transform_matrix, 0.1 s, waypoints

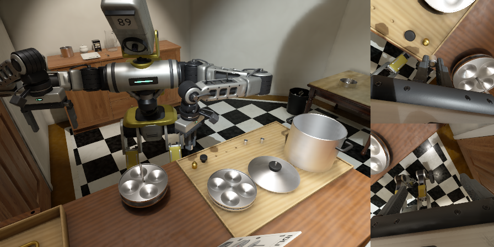R 340 -280 258, 0 0 -100, 0 -100 0, 110. L 357 156 141, -1 1 -100, 70 -71 -1, 17. Base. Camera 968 60 638, -83 11 -55, 14 99 -2
right matrix: 1.000 0.000 0.001 0.340 0.000 -1.000 0.000 -0.280 0.001 0.000 -1.000 0.258; gripper: 0.110
left matrix: 0.710 0.704 -0.006 0.357 0.704 -0.710 0.007 0.156 0.001 -0.009 -1.000 0.141; gripper: 0.017
base: 0.000 0.000 0.000

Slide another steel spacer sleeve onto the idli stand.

right matrix: 1.000 0.000 0.000 0.339 0.000 -1.000 0.001 -0.280 0.000 -0.001 -1.000 0.258
left matrix: 0.710 0.704 -0.001 0.369 0.704 -0.710 -0.004 0.130 -0.003 0.002 -1.000 0.150; gripper: 0.000
